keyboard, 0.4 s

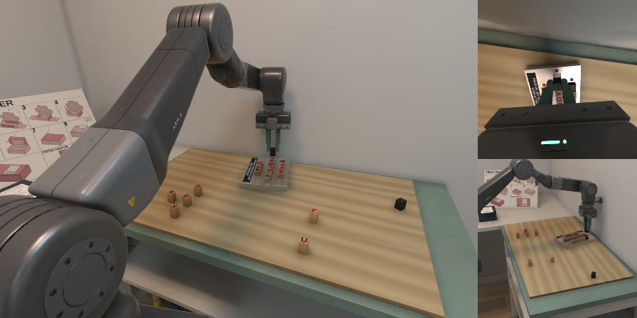R 103 342 857, 0 100 0, 98 0 -21, 17. Camera 423, -2 41 91, 100 4 0

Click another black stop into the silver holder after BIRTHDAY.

> f6 x17
